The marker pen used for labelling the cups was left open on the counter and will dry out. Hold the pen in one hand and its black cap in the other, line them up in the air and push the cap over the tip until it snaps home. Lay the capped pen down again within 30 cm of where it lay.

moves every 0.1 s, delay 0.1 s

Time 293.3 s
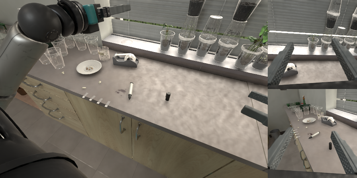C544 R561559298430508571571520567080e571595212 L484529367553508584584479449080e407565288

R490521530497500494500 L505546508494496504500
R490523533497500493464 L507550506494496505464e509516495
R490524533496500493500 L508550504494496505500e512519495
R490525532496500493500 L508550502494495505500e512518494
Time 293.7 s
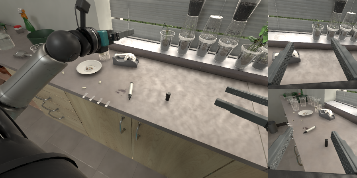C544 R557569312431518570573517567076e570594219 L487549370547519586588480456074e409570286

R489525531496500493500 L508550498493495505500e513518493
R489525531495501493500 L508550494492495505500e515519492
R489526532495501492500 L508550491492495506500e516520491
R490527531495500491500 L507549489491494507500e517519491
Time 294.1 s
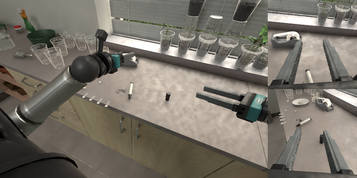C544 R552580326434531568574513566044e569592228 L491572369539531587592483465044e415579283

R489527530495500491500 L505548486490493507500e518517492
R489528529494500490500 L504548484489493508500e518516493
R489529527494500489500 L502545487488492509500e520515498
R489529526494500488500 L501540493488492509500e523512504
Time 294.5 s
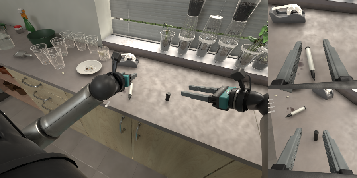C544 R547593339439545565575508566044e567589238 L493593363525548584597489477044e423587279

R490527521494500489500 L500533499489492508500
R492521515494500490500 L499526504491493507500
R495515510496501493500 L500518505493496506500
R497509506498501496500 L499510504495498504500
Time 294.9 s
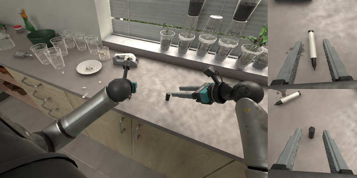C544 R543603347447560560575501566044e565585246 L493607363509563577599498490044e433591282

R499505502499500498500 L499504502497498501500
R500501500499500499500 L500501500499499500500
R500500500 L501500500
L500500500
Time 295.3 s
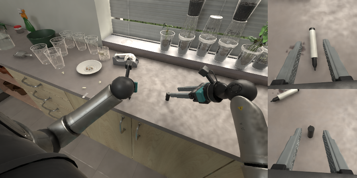C544 R542605348449563559576500565044e565584248 L493608364506566575600500492044e436592284

hold
R498503501 L500503502
R495509504 L500508506
R492515508500499500500 L501514511
R490520510 L502519515
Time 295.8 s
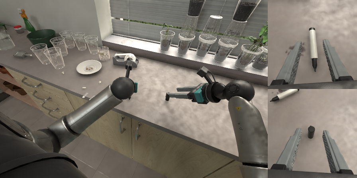C544 R541608350449563559576500565044e563584249 L493611366506566575600500492044e436592284

R491520510 L502520515
R492517509 L501517512
R495512506 L500511508501500499500
R497507503 L500506504
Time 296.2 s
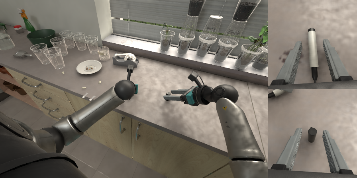C544 R537616354448563558575500566044e560583252 L493619371506566575600500492044e437592285

R498503501 L500503501
R499501501
hold
R500500500500500500460 L500500500500500500460
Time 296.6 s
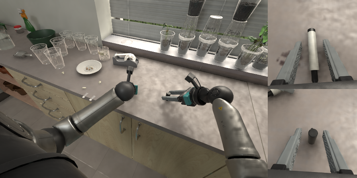C544 R536617354449563559575500566044e559583252 L493620372507565576600499492044e437592285

R500500500500500500460 L500500500500500500460
R500500500500500500460 L500500500500500500461
R500500500500500500467
hold
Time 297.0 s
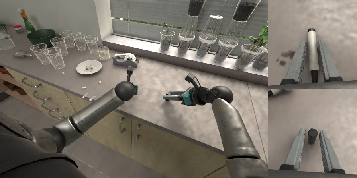C544 R536617354449563559575500566024e559583252 L493620372507565576600499492021e437592285

hold
hold
hold
R500494498501499499500e498502499 L502494500499500500500e505501501
R500488497503498497500 L506489499498501499500
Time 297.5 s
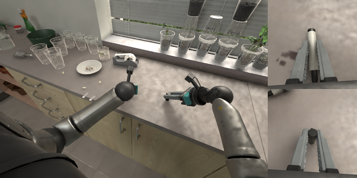C544 R536617354449563559575500566017e559583252 L493620372507565576600499492016e437592285

R499487495506496494500 L511488498497502498500
R499488494509494491500 L515489497496503497500
R499488493511494489500 L519491496495503496500
R498489491512493489500 L522492495495504496500
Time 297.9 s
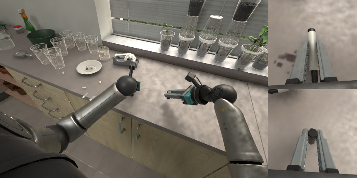C544 R536612352451562561571487570017e560585249 L498615371511568572599496489016e440592287

R498489490512493489500 L524492495495504496500
R497490489512493489500 L525492495495504496500
R497490488512493489500 L527493495495504496500
R496490488512493489500 L528493494495504496500e521500507
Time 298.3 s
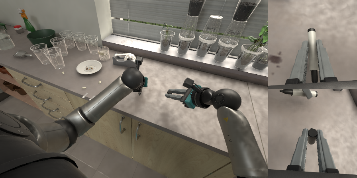C544 R535607348455558568559463572017e563589242 L508612369519573566598489484016e446591291

R496491488512493489500e503507483 L529493494495504496500
R496491488512493489500e503507483 L529494494495504496500
R496491488512493489500e505505484 L529495494495504496500
R496493488512493488500e506504484 L528495493495504496500
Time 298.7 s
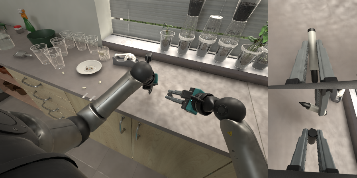C544 R533603342456552573543441568017e565592234 L521609367527576559596482479016e455591295

R496493489512493489500e506503484 L527495494495504496500
R495493490512493489500 L526496494495504496500
R495495491512493489500 L524496494495504496500
R496496492512493489500 L521497494495504496500
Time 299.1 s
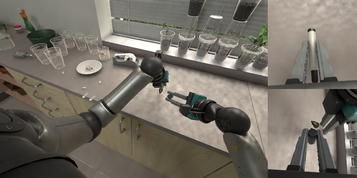C544 R531599337457545578524423559017e567593227 L533607364535578551593474475016e463589297

R496496493512493489500 L519497495495504496500
R496496495511493489500 L516497495495503496500
R496497497510494490500 L511498496495503496500
R497498499509495492500 L507499497496503497500
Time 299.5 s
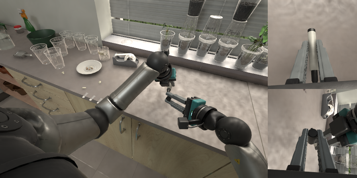C544 R530598334456538581505411545017e571593223 L542605362543580543590467472016e468588299

R497500500506496495500 L504499498498502498500
R498500501503498497500 L502499499499501499500
hold
hold
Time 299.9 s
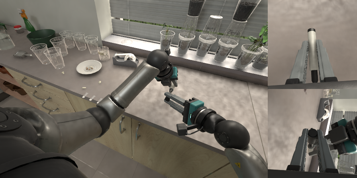C544 R528597334454534582494407536017e573592222 L544605361547580538588463471016e469587300

hold
R500502504501503499500
R501503508501506497500
R502504510501508496500
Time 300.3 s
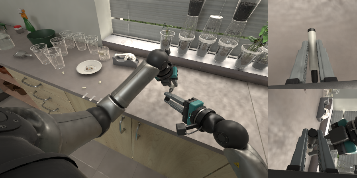C544 R528597335456534583494407535017e571593222 L544605361547580538588462471016e469587300

R503504511502509496500
R503505510502508497500
R502504509502506498500
R502503506501503498500
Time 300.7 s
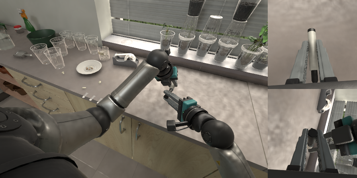C544 R529599340468534588493406534017e563596223 L544605361547580538588462471016e469587300

R502502504500501499500 L500500499
R503500503
R503499501
R504499500500499501500
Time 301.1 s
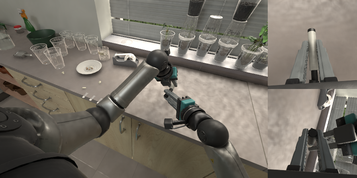C544 R530600341471534590493406533017e561597224 L544605361547580538588463471016e469587300

R504498500499497501500
R503499501498492503500
R503500502497489505500 L499500501500500500500
R503501502497490505500 L500501500
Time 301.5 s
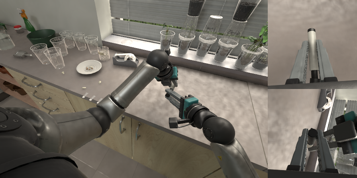C544 R531600342462535586493406535017e571592227 L544605361547580538588462471016e469587300

R502501502498494503500
R501500501499497502500 L500500500
R500499500500499501500
R500500500
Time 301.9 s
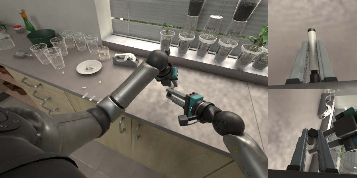C544 R532600342454535581494407537017e575589229 L544605361547580538588462471016e469587299

hold
R500500501
R501501503
R502502505
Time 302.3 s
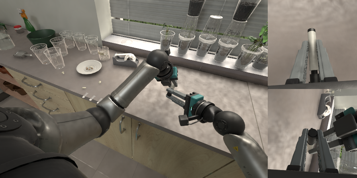C544 R532600343454535582494407536017e575589229 L544605361547580538588462471016e469587300

R502502506 L499499498499500500500
R501501505 L498498497
R502502504500501499500 L499498495
hold
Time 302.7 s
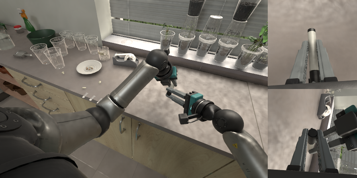C544 R532600344453535581494407536017e575588230 L543605361547580539588462472016e469587300

hold
hold
R504502506 L499497493498501501500
R504503508500502499500 L498496491497502501500
R505505510 L497495489
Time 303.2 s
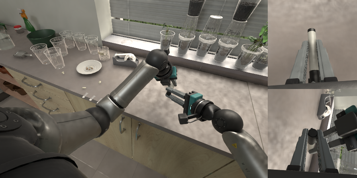C544 R532600344453534581494407536017e575588230 L543605361546580539588463472016e468587300

R506506511500503499500 L497494487496502500500
R508507512 L498494484495502501500
R510509514499504498500 L498493482e503501499
L499493482494503500500
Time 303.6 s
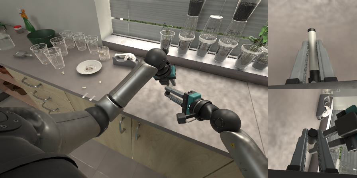C544 R530599345453533582495407535017e574589231 L541604362545580540589464472016e468587300

hold
hold
R512508510499503499500 L503496485495503500500
R511507506499502499500 L505499488497502500500
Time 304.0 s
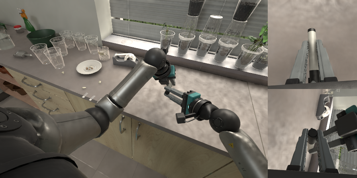C544 R531600345453534582495407535017e574589231 L541604361546580539589463472016e468587299

R509504503499501499500 L505500492
R506502501 L504500496498501499500
R503501501499500500500 L502500499
R501500499 L501501500500501500500
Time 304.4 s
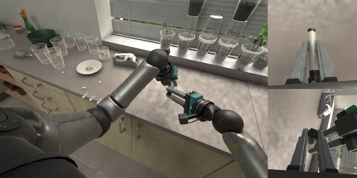C544 R533600344454535582494407536017e575588230 L544605361546580538588462472016e469587299

hold
hold
hold
R500500499500499500525
hold
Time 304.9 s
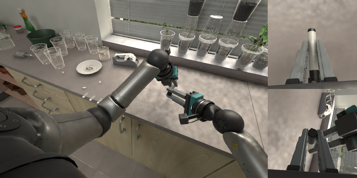C544 R533600344454535582494407537017e575588230 L544605361546580538588462472016e469587300

R500500499500500500500
hold
hold
hold
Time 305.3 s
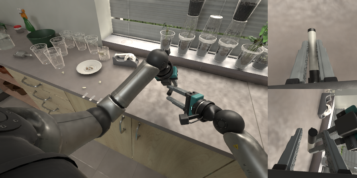C544 R533600344454535581494407536042e576588230 L544605361547580538588462471016e469587300

R501499500
R509497497
R519495492 L500500499
R528492484 L499502499502500501500
R533488478e520491476 L498504500505500503500
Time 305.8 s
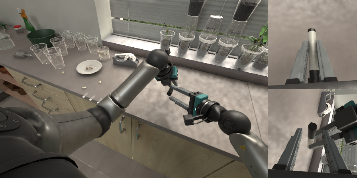C544 R538599341454535581494407537042e581586225 L544605361547580538588463471016e469587299

R533485473 L497508500509500505500
R530484472 L496511500513499507500
R525485473 L495513500515499508500
R520486476500500500538 L496513501515500508500
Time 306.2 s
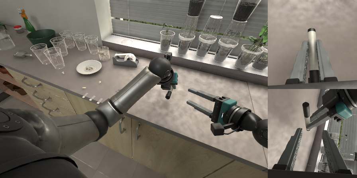C544 R551593331454535581494407537042e588582216 L542609361540578548591473467016e467589297

R513490483 L496514501515500508500e495508488
R507494491 L496514501514500508500e497508487
R503498496 L498515500512501507500
R501500499 L499516500509501505500
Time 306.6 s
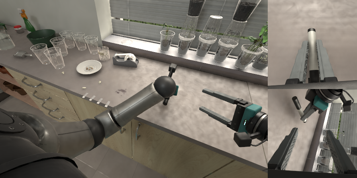C544 R558589323454535581494407537064e593578208 L541615361531569565593493464016e465593292

L499513500
L499507500
L500503500
hold
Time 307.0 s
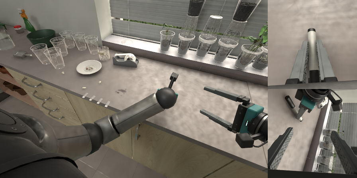C544 R558589323454535581494407537080e593578208 L540620361528565570593500463016e464594290

hold
L500501500500500500526
hold
hold
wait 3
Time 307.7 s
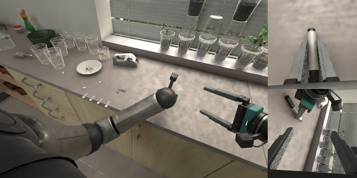C544 R558589323454535581494407537080e593578208 L540620361528566570593500463024e464594290

hold
hold
L500496499
L499490497
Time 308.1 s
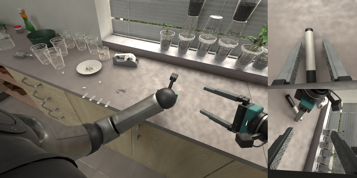C544 R558589323454535581494407537080e593578208 L540620361528565570593500462042e464594290

L497480494500499500538
L496469490
L495463487
L494462486
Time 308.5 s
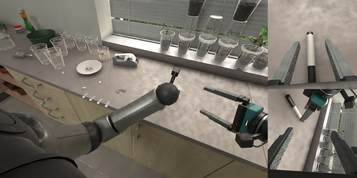C544 R558589323454535581494407537080e593578208 L539610357528565570593500463057e463593291

L494468488e503499503
L496479491e504500501
L498489495e502499501
Le501499500
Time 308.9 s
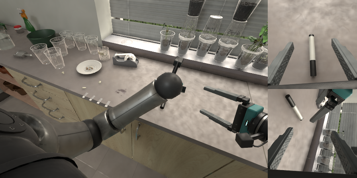C544 R558589323454535581494407537080e593578208 L537598353528565570593500463080e464592292

L500499500
hold
hold
hold
